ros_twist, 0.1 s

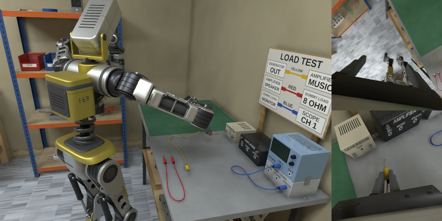R 489 -378 76, 31 -53 -79, -85 -52 1, 14. L 393 247 322, 0 0 -100, 0 -100 0, 110. Base. Camera -534 -800 630, 76 54 -37, 59 -81 3

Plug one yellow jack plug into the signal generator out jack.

right_twist: {linear: {x: 0.197, y: 0.026, z: -0.061}, angular: {x: 0.01, y: 0.01, z: 0.81}}
right_gripper: {position: 0.000}
left_twist: {linear: {x: 0.000, y: 0.000, z: 0.000}, angular: {x: 0.00, y: 0.00, z: 0.00}}
left_gripper: {position: 0.110}
cmd_vel: {linear: {x: 0.000, y: 0.000}, angular: {z: 0.00}}
